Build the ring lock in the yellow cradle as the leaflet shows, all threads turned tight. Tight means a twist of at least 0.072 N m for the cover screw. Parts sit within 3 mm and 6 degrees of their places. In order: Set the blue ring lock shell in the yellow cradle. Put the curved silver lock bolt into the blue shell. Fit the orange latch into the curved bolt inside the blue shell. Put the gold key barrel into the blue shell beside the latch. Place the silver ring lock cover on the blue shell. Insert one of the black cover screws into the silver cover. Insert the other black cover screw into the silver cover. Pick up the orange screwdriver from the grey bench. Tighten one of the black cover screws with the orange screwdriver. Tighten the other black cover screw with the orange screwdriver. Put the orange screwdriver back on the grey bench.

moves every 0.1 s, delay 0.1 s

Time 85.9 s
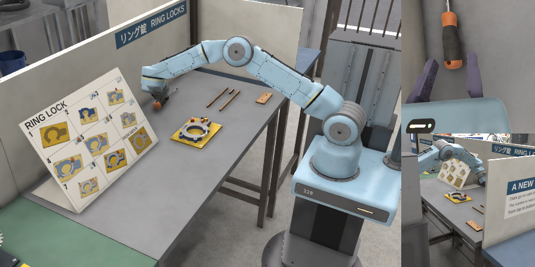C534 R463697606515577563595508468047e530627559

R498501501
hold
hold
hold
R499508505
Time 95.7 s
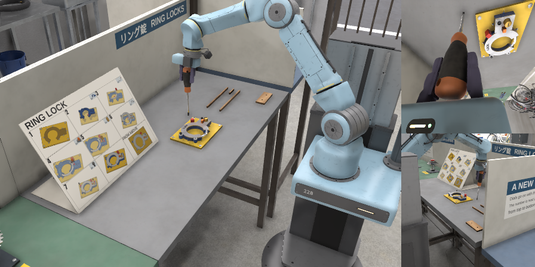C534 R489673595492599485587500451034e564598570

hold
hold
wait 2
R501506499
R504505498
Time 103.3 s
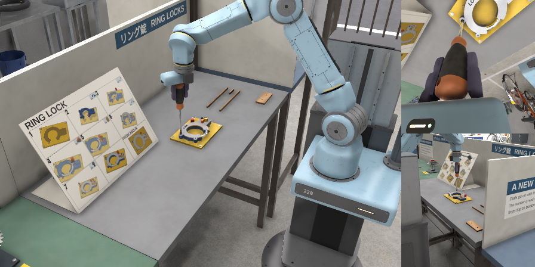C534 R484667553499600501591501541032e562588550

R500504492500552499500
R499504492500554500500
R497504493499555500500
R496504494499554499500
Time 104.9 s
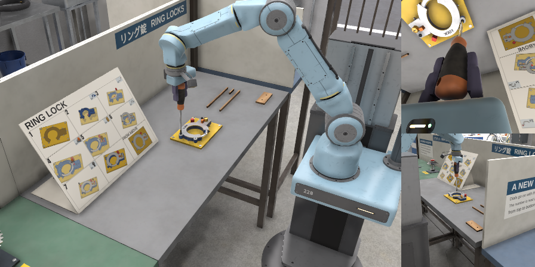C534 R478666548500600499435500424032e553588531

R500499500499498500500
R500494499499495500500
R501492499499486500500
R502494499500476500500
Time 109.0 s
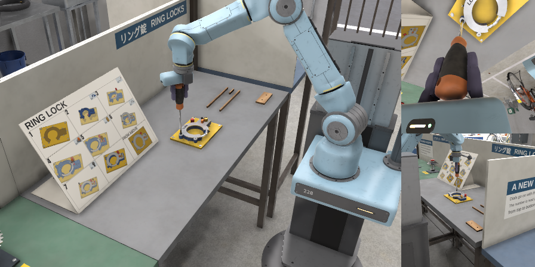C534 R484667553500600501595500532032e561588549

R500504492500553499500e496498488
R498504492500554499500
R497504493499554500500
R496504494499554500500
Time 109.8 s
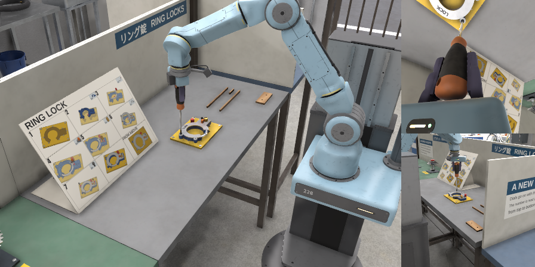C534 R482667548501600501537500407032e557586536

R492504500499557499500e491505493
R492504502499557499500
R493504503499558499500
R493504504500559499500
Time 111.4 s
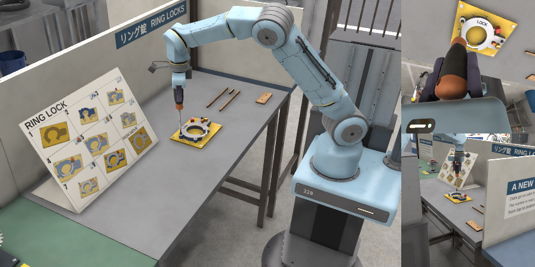C534 R480666556499600499507501600032e547591516

R505504497500548500500e497503483
R503504497500535499500
R501504498500519500500
hold
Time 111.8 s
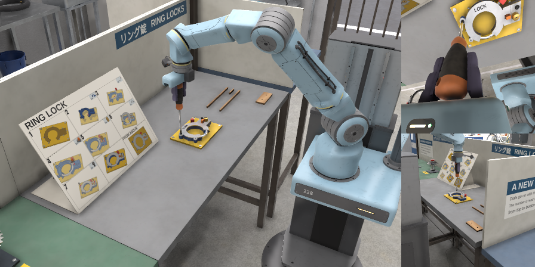C534 R483666555499600500564501577032e547592509

hold
hold
R500499499501498501500
R500494498501495501500
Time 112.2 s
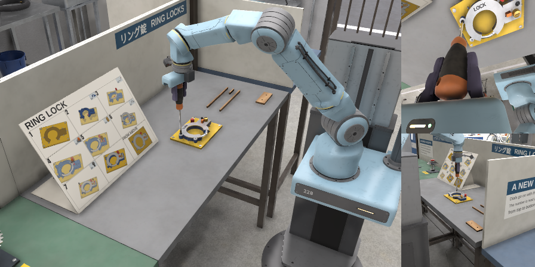C534 R483666555499600500565501576032e547592508

R499492499500486501500
R497494500500475501500
R495498502500461500500
R494499501500451500500
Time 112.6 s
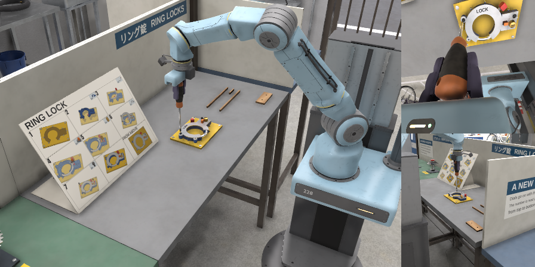C534 R482664555497600501541500591032e549590510

R493500501500447501500
R493499499500445501500
R493500497500445501500e502498519
R493500496500444501500e502499518
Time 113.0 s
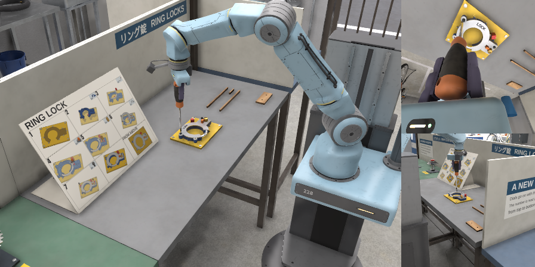C534 R480664555497600499472500596032e549590517

R495500495500443501500e502500516
R496500493500443500500
R498500493500442500500
R499500493500442501500
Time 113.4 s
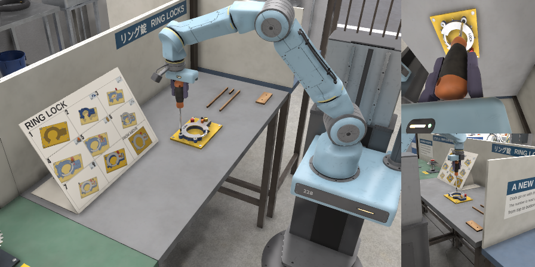C534 R477664552499600497405500532032e550589524

R501500492500442501500
R503500492501442501500
R504500493501442501500
R505500495500442501500e507496512
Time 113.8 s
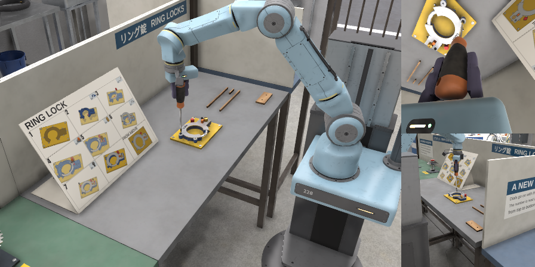C534 R477664549501600497410500457032e552589528

R506500496500442500500e508497513
R507500497501444500500e508497511
R508500498501444501500
R508500501500444501500
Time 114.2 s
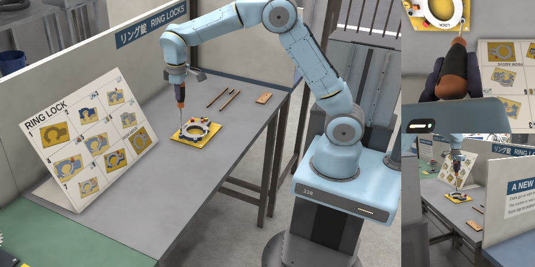C534 R480665547503600499484500401032e555587533

R508500502500444501500
R506500503500445501500
R506500505501445500500
R504500506501446500500
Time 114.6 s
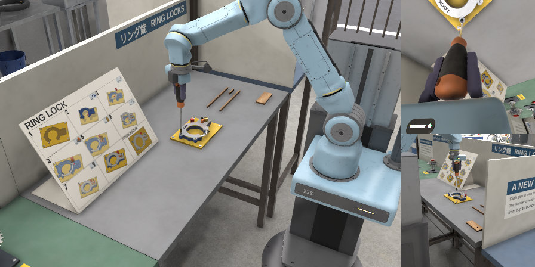C534 R483665548502600501554500416032e559586537

R503500506500447501500
R502500507500447501500e506502517
R501500507500447500500
R500500507500447500500
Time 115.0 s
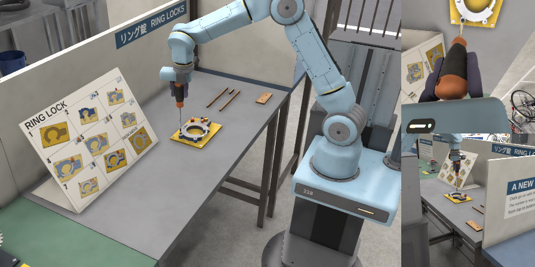C534 R484665551500600502598500481032e561586543

R498500506500448501500
R497500506500452501500
R497500505500458500500
R497500503500469500500
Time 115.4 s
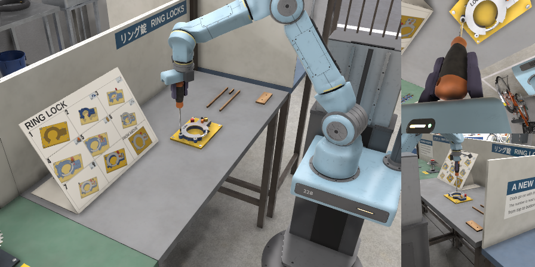C534 R484665554498600501579501561032e562588549

R498500502500480500500
R499500501500489500500
hold
hold
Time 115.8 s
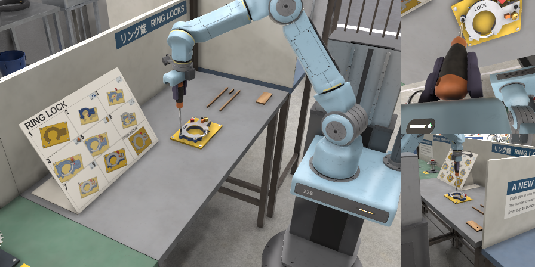C534 R483665554498600501560501580032e562589552

R500501500
R499503501
R499505500
R500506500500501500500
R501505499500506500500e500501503
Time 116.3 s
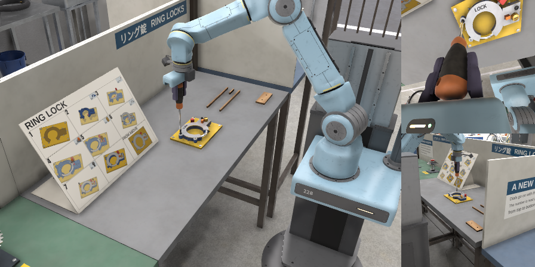C534 R483666554498600501560501580032e562590552

R501504499500512500500
R502504498499523500500
R503504496500533500500
R503504494500543499500
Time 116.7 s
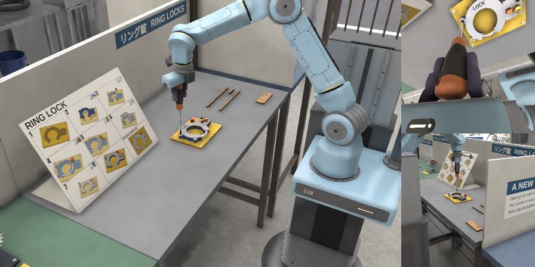C534 R483667554498600501574501567032e562589552

R502504493499551499500
R501504493499554499500
R500504492500554500500
R499504492500553499500
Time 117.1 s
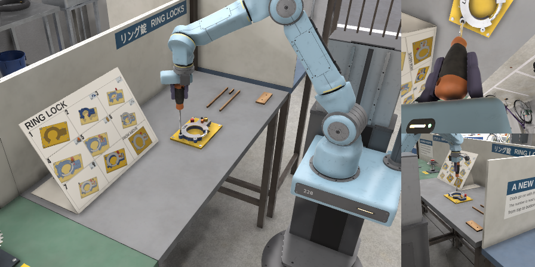C534 R484667552499600502599500512032e561587545

R497504493499554499500e494501490
R496504494499554499500
R495504495499556499500
R494503495499557499500
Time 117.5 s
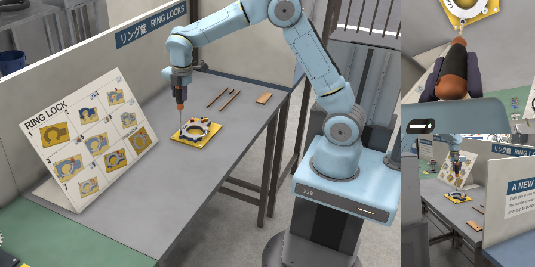C534 R483667549501600501572500430032e559586539

R493503497499556499500
R493503498499556499500
R493503500499556499500
R493504501499557499500e491505493
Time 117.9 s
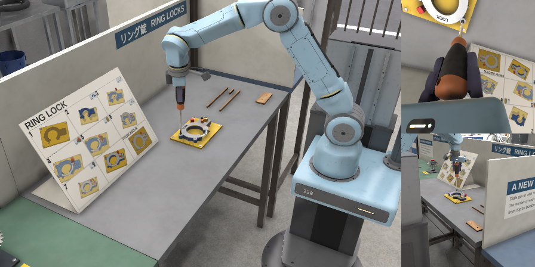C534 R481667547502600500496500400032e555587534

R493504503499559499500e491505493
R494504504499559499500e491505491
R495504505499559499500e492504491
R496504506499559499500
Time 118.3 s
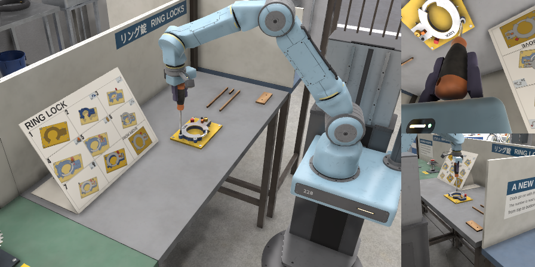C534 R478667549501600498429499430032e552589530

R498504507499559499500
R500504507499560499500
R502504507499560499500
R503504507499560499500
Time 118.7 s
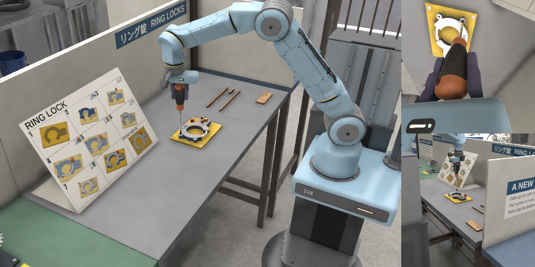C534 R477667552499600498402499520032e550590525

R505504506499559499500
R506504504499559499500
R507504502499560499500e498501486
R507504501499560499500
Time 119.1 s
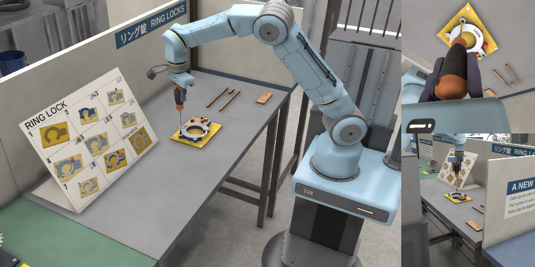C534 R479667555497600499453500588032e549590518

R508504500499559499500
R507504498499557499500
R506504497499547499500
R504504497499535499500
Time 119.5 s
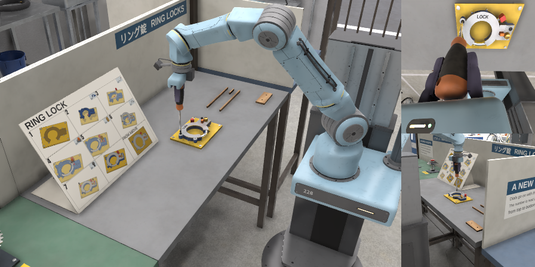C534 R482666555497600501528500596032e548591511

R502504497499519499500
hold
hold
R500503499
